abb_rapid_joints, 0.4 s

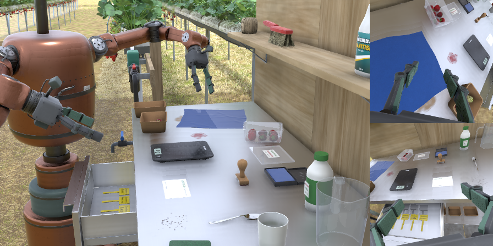R joints 63 52 -12 33 -79 87 -75, 783 -391 1104, 43 73 -53, 86 -52 -1, 138. L joints 36 97 -36 98 -65 48 -1, 600 409 1052, 53 -35 -78, -22 -94 27, 69. Torso joints 388. Camera 1705 -1161 1484, -59 75 -30, 79 61 -2
T_ROB_R: MoveAbsJ [62.5,52.4,-11.8,32.5,-79.3,86.6,-75.4], vmax, fine, tool0;
T_ROB_R: g_MoveTo 138.0;
T_ROB_L: MoveAbsJ [36.2,97.3,-35.6,97.8,-65.3,48.1,-1.3], vmax, fine, tool0;
T_ROB_L: g_MoveTo 69.0;
Set_torso [388.1];

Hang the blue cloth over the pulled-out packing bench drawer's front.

T_ROB_R: MoveAbsJ [64.5,52.0,-12.8,28.8,-80.1,86.1,-77.1], vmax, fine, tool0;
T_ROB_L: MoveAbsJ [53.7,89.0,-43.0,99.4,-88.9,64.7,35.3], vmax, fine, tool0;
